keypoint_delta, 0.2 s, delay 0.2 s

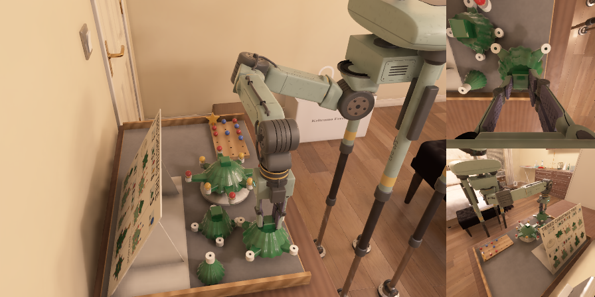R 113 629 569, 0 100 0, 99 0 16, 30. Base. Camera 756, 0 59 81, 100 0 0

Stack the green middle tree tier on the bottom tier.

R471435566509499502491499499 B500500500
